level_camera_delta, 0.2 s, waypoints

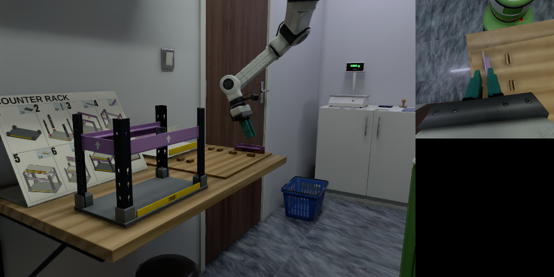R 176 236 1353, 37 90 -22, -52 0 -85, 16. Base. Camera 318, 0 18 98, 100 0 0

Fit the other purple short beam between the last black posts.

R502515499 B500500500
